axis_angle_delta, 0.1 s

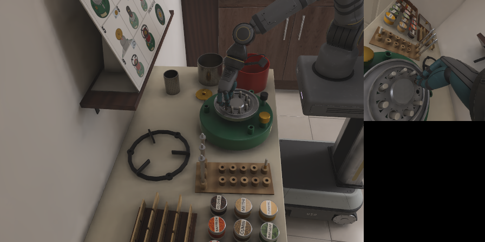R 451 293 129, 0 0 -100, 49 87 0, 0, tips 12 31 105, 20 41 105, 5 46 105. Base. Camera 427 1001 775, 17 -68 -71, -98 -16 -9

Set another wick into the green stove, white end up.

position: 0.0 0.1 -0.8; thumb: 0.1 0.3 -0.1; index: 0.1 0.2 0.0; middle: 0.0 -0.1 0.0
base: 0.0 0.0 0.0
